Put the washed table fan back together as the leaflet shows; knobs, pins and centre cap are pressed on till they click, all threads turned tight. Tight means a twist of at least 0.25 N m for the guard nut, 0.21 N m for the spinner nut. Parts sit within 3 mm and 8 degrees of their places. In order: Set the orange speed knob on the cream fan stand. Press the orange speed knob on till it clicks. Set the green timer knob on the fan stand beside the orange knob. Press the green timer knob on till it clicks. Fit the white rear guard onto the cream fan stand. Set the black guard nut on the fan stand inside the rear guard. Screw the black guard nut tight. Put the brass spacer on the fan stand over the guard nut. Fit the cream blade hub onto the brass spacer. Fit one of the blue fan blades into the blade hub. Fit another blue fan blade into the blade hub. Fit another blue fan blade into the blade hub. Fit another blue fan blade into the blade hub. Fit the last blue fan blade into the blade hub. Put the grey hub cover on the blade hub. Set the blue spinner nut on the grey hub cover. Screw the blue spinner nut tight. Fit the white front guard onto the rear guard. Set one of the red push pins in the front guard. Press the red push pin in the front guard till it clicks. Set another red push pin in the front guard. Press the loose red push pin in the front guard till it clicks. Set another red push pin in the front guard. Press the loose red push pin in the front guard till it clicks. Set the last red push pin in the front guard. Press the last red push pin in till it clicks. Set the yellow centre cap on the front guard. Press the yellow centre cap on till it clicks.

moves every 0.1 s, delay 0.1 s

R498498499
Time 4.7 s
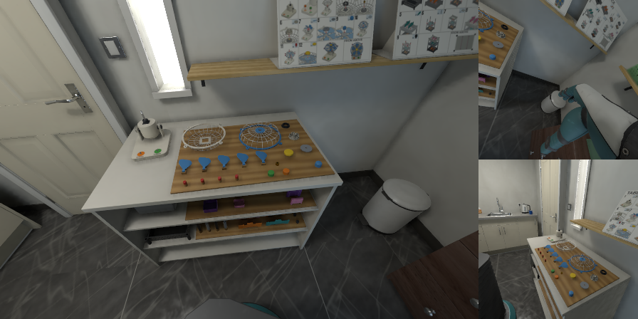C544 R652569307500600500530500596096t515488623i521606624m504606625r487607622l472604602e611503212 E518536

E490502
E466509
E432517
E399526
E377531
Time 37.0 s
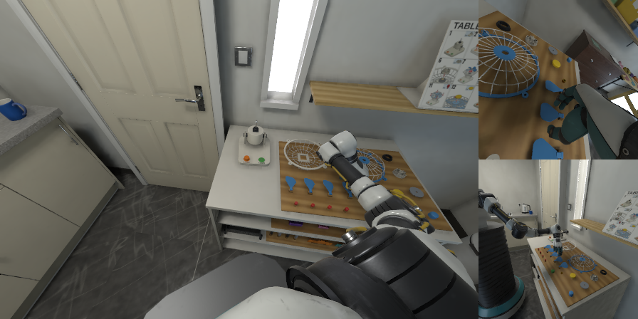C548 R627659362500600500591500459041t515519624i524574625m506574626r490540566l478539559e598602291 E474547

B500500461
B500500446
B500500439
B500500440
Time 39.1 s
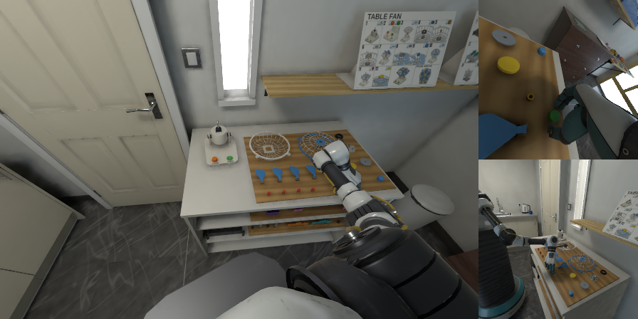C548 R626671363500600500591500459041t515519624i524574625m506574626r490540566l478539559e590609293 E474547

Rt500505500i500496500m500495500
hold
Ri500496500m500495500
Rt500504500i500496500m500494500
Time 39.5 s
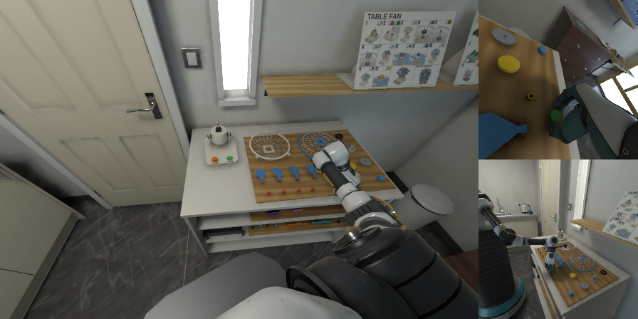C548 R626672363500600500591500459033t515523624i524571625m506570626r490540566l478539559e590609293 E474547

Ri500496500m500495500
Rt500503500i500496500m500494499
Rt500503500i500496500m500494499
Rt500503500i500496500m500495500
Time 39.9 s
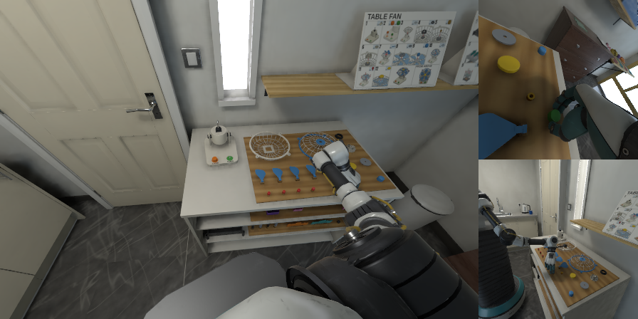C548 R626672363500600500591500459024t516526624i524566625m506564625r490540566l478539559e590609293 E474547

Rt499499500i500496500m500501500
Ri500495500
Rt500504499i500499500m500497499
Rt501510498i499499499m500494499r500500498l501501499
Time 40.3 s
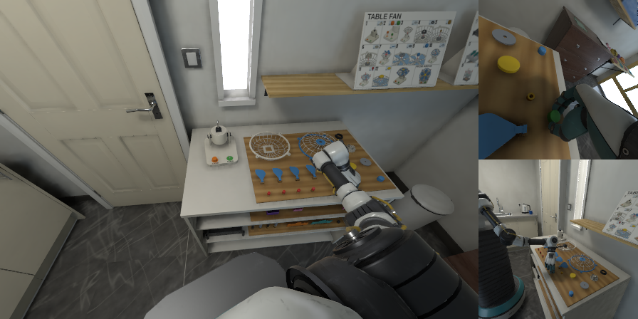C548 R626671363500600500591500459023t515525624i524562626m506564625r490540566l478539559e590609293 E474547

Rm500495499r500500497l501500497
Ri499497499l501500497
Rt501509498i500496499m500495498r500500497l501500497
Rr500500497
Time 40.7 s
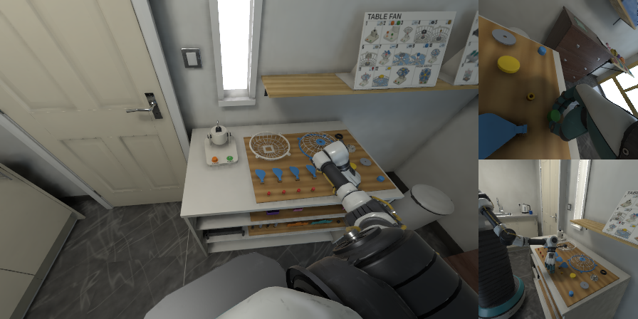C548 R626671363500600500591500459021t515527624i523564625m506562625r490540563l479539556e590609293 E474547

Rl500500498
Rt501510498i499496499r500500497l500500498
R499493499l500500498
R499485499r500501497l500501498
R499474499i499495499m499494498l500501498
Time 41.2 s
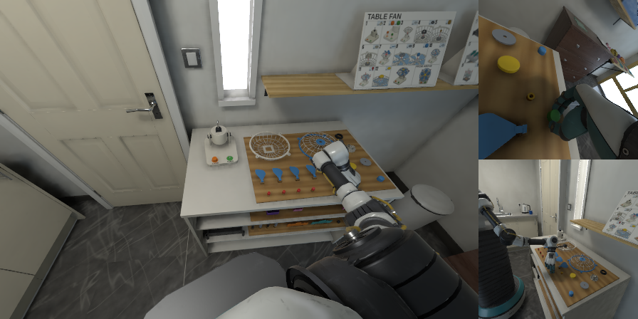C548 R626671363500600500591500459020t516527624i524564625m507562625r490540559l479539554e590609293 E474547

R499465499t500510498r500501498
R490463501500497500500t500511497l500501499
R473468505500493500500t500512497r499501499
R454479509499489500500m500494497l500501499
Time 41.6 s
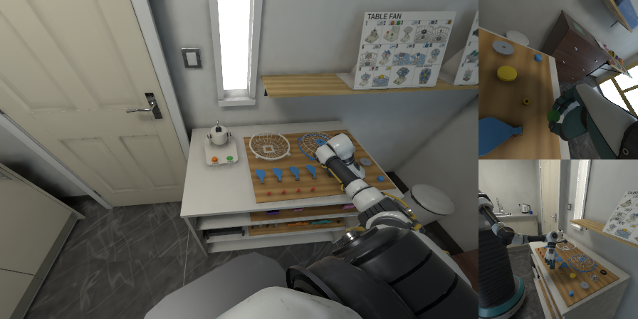C548 R625661363500600501592500460020t516527624i523563625m506561625r490541557l479541552e596604291 E474547

R442490513499486500500i500494498r499501499
R437498514500485500500r500501499
R436502515500484500500
R436502515500484500500
